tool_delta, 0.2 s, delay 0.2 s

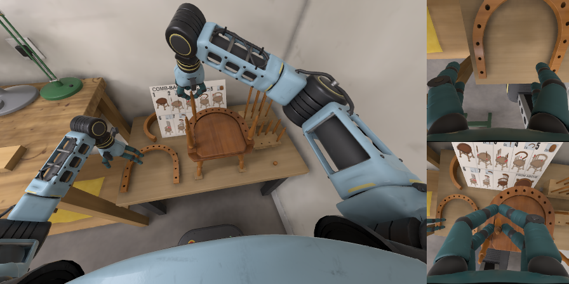R -80 305 436, -12 91 41, 95 -1 30, 0, tips 19 -5 130, 19 8 130, -19 13 131, -19 -12 131. L -387 557 297, 0 100 0, 99 0 14, 112, tips 19 66 131, 19 -66 131, -19 -66 131, -19 66 131. Base. Head -8 54. Camera 716, 0 81 58, 100 0 0

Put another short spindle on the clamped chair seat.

R487466537501501498500t500502499i500497498m500494498r500506498 L500500500 B500500500
